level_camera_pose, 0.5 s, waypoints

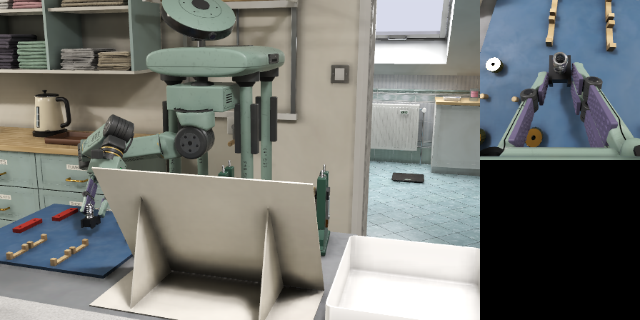R -381 429 1334, -15 75 -65, -97 0 23, 31. Base. Camera 1358, 0 22 98, 100 1 0
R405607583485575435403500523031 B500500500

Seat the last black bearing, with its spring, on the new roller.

R419585584485575435403500523000
